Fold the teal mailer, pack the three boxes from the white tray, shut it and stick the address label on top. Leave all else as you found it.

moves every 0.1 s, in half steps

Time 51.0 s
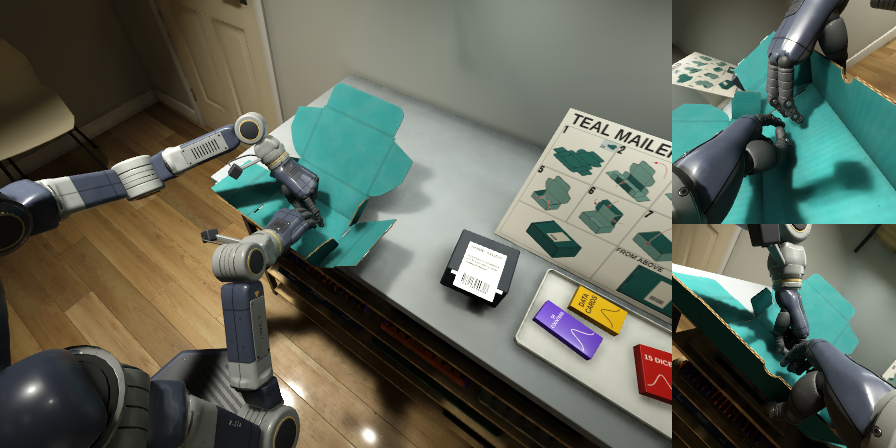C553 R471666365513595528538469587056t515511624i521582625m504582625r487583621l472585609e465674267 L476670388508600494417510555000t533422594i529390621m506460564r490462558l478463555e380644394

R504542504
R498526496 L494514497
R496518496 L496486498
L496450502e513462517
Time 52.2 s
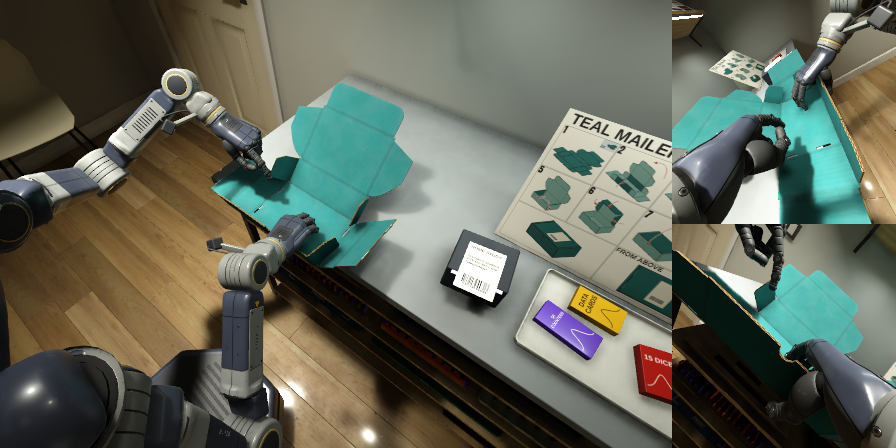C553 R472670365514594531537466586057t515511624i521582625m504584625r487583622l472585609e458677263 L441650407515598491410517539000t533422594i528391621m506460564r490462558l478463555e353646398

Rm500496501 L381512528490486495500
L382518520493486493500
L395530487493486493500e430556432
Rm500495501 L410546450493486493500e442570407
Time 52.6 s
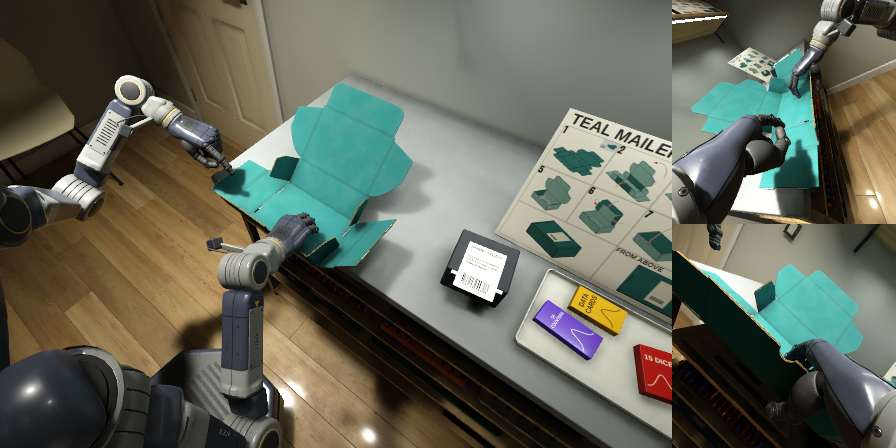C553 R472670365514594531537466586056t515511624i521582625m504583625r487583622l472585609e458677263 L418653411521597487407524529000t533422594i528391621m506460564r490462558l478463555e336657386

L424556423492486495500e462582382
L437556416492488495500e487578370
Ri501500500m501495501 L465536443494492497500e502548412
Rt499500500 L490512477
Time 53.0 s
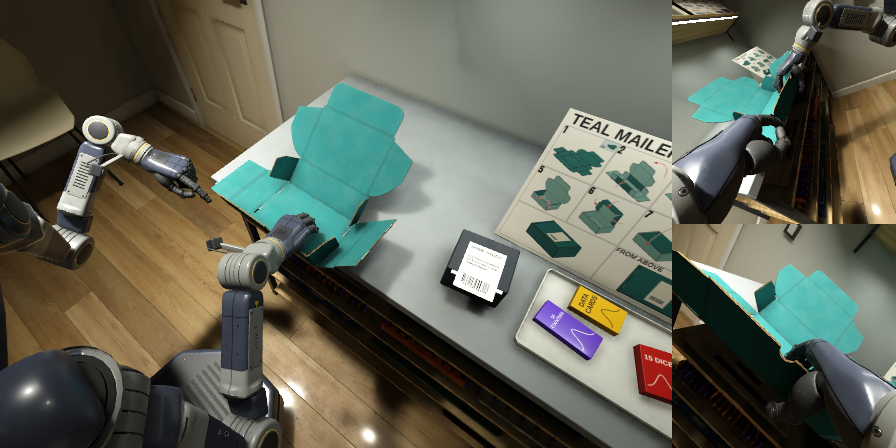C553 R472670365514594531537466586056t515511624i521582625m504584625r487583622l472585609e458676263 L403664394527595485406530517000t533422594i528391621m506460564r490462558l478463555e332672362

hold
Ri500501500m501494501
hold
Rt501500500i499501500
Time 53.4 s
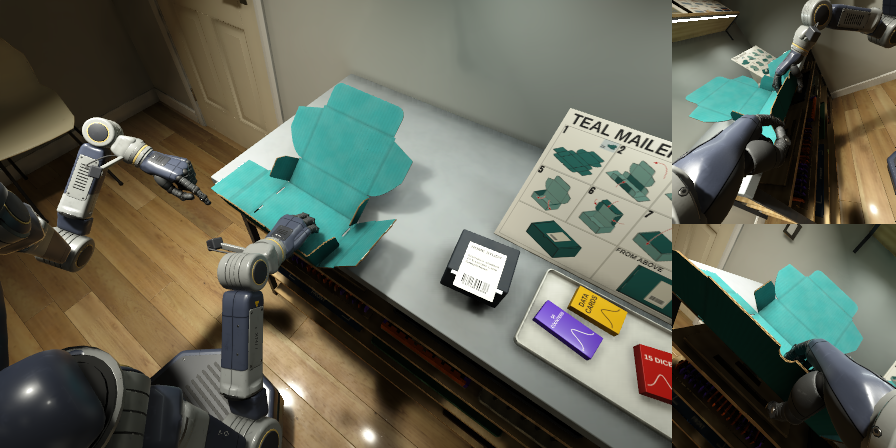C553 R472670365515594531537466586056t514511624i522582625m504583625r487583622l472585609e458676263 L403665394526595484406529517000t533422594i528391621m506460564r490462558l478463555e332672362

L516498495
R498516498m500494501 L551496486
R498516498493500505500 L569490492502504500500
L561482519506508499500
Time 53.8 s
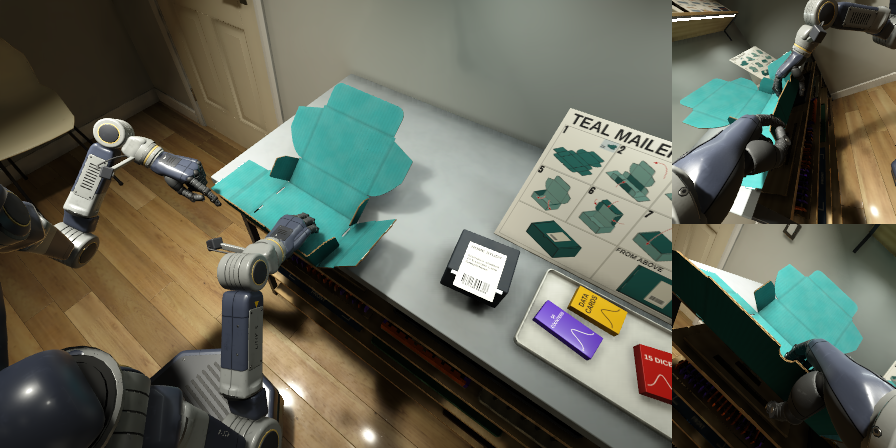C553 R472670365514594531537466586057t515511624i521582625m504583625r487583622l472585609e458677263 L412664393526595484406529519000t533422594i528391621m506460564r490462558l478463555e334671366

L553480539508510499500
Rm500493501 L555480535506510499500
L562484522506508499500
L568490506508508501500i500497499
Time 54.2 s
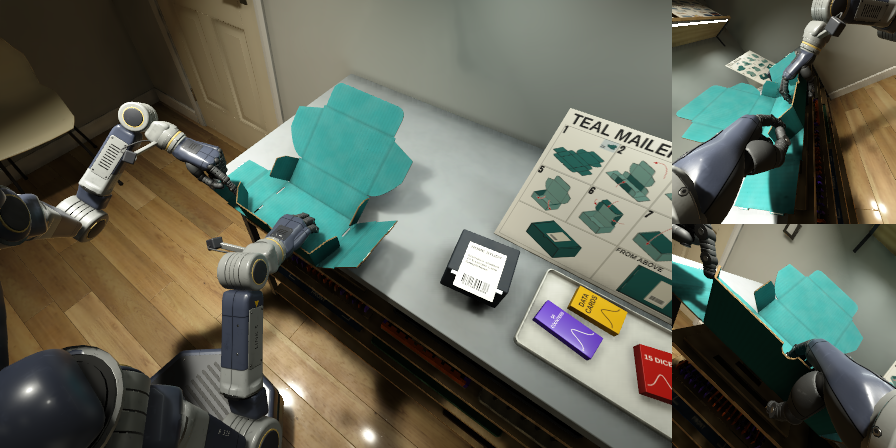C553 R472670365514594531537466586057t515511624i521582625m504583626r487583622l472585609e458676263 L422660399525596486408528526000t533422594i529393622m506460564r490462558l478463555e339663380

Rm501493500 L567498492508508501500e529478535
L560506477508510499500i500496499
L551512466508510499500
L540516459506508501500i500497499
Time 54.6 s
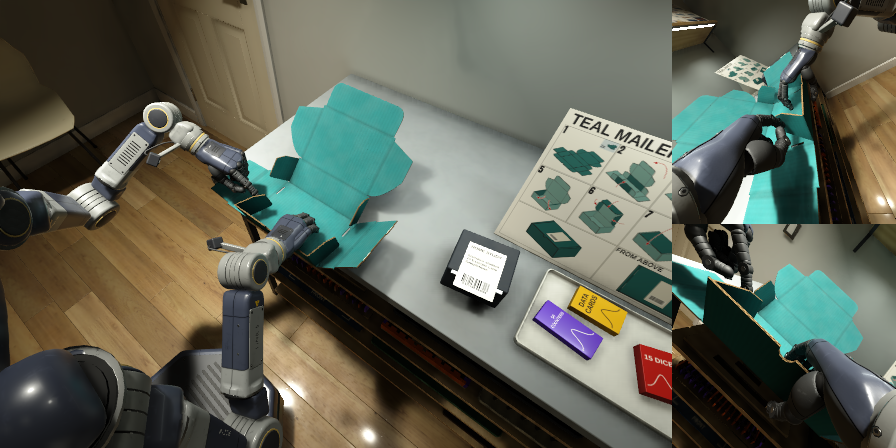C553 R472670365514594531537466586057t515511624i521582625m504583625r487583622l472585609e458677263 L437661396524597491410525536000t533422594i529390621m506460564r490462558l478463555e345660386

L526518460506506501500
L515516465506506499500i500498499
L508512475i501499499
Rt499500500 L503506486500502500500
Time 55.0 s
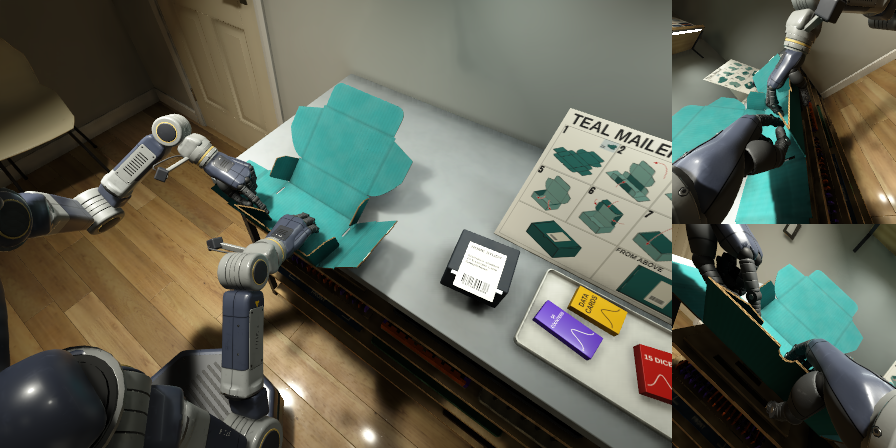C553 R472670365514594531537466586057t515511624i521582625m504583625r487583622l472585609e458677263 L441664389524597493412524540000t533422594i528388621m506460564r490462558l478463555e348662383

Rm500492500 L491498507498494496500i501501500
L475488534493480487500
L454484546487468483500i501502501
L434490538486466481500i500502501
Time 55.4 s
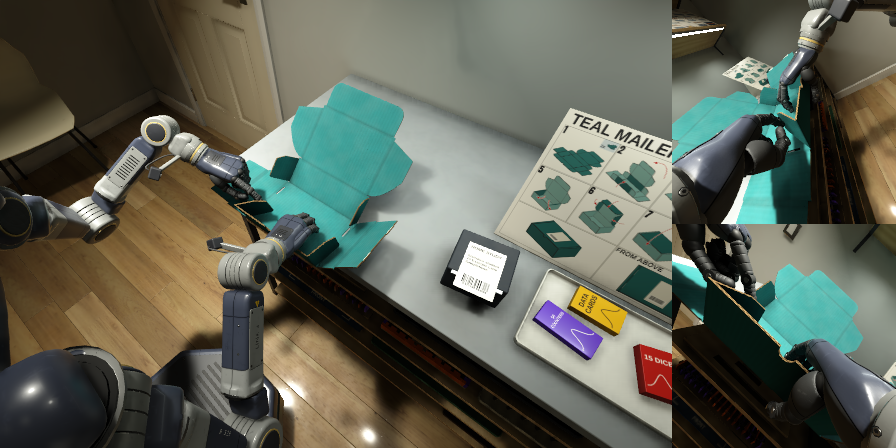C553 R472670365514594531537466586057t515511624i521582625m504583625r487583622l472585609e458677263 L436662395532594492409533527000t533422594i529389621m506460564r490462558l478463555e343667377

L420500519486464479500
Rt500501500 L412512496488464481500
L427514484491472485500
Rt501501500 L465508489495486493500
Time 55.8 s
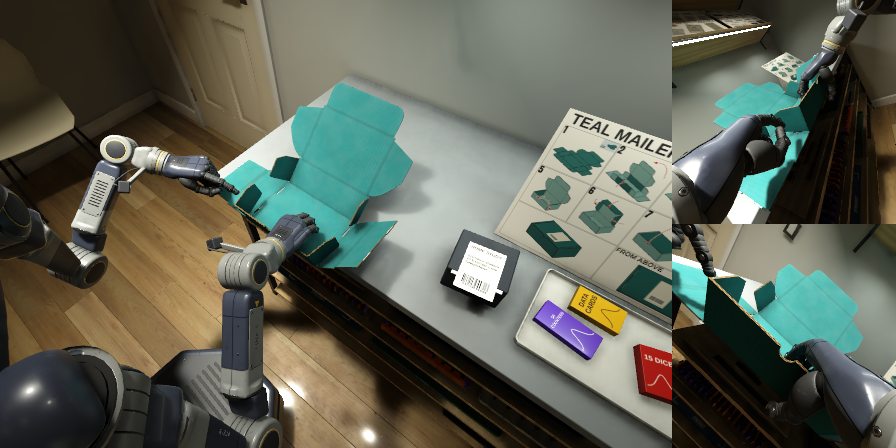C553 R472670365514594531537466586056t515511624i521582625m504583625r487583622l472585609e458677263 L419663396548588494412548500000t533422594i529390621m506460564r490462558l478463555e341678351

Rm500491500 L492504497498498500500
Rt501500500 L500502500
hold
Rt500499500m501491500
